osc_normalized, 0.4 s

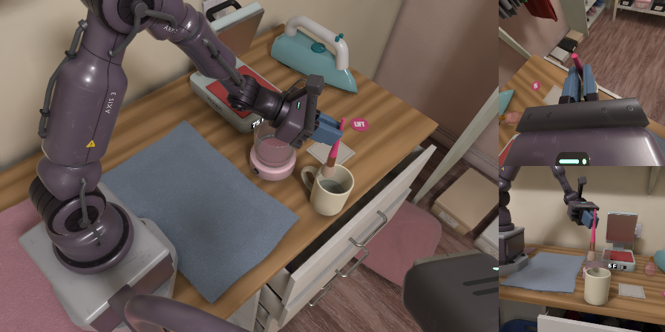R 417 -182 262, 50 -79 -36, -84 -54 0, 9. Camera -37 -370 792, 45 38 -81, 68 -73 3

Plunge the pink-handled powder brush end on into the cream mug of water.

[0.127, -0.085, -0.007, -0.004, 0.005, 0.172, 0.91]
